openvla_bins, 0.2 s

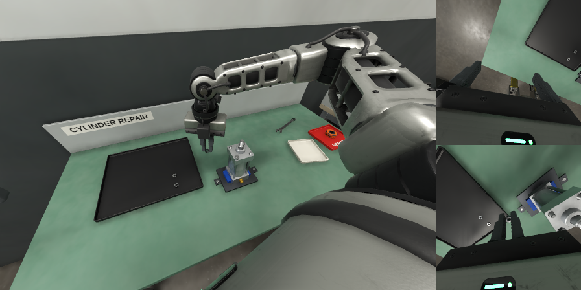R -35 8 479, -1 71 71, 99 9 -7, 12. L -409 104 212, 0 71 71, 84 -38 38, 110. Base. Head -33 45. Camera 477, 0 -71 -71

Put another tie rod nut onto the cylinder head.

160 106 110 129 91 91 0 128 128 128 128 128 128 255 128 128 128 128 128
